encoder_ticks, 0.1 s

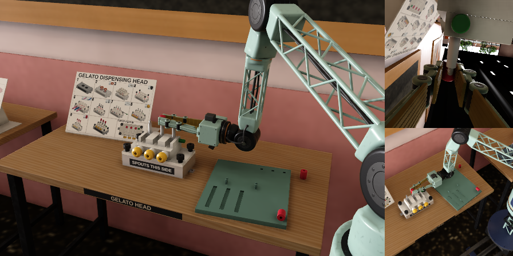R joints 52 65 109 129 88 5, 799 -557 190, 100 -1 3, 1 100 0, 24. Torso joints 229. Base. Camera 206 712 765, 32 -86 -40, -93 -36 2
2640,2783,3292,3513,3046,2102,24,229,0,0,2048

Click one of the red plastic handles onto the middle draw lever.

2640,2788,3289,3514,3047,2099,14,229,0,0,2048
